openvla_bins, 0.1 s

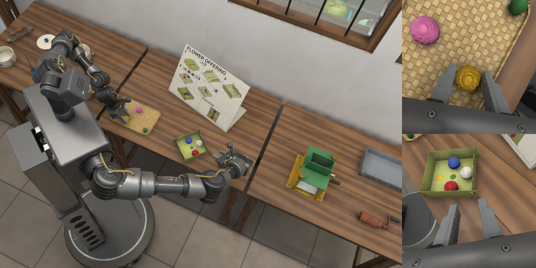R 82 100 1845, -48 -20 85, 80 -51 33, 28. L -401 -87 2024, 33 52 79, -16 86 -49, 37. Base. Camera 1768, 5 -49 -87

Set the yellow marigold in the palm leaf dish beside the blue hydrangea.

128 128 128 128 128 128 65 129 123 117 128 128 128 82 128 128 128
